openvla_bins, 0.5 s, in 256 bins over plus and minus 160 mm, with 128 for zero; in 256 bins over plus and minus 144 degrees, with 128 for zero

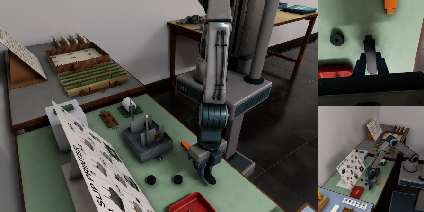R 146 212 709, 2 83 55, 85 -30 43, 21. Base. Camera 610, -2 -83 -55

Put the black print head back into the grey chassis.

77 58 145 129 127 128 0 128 128 128
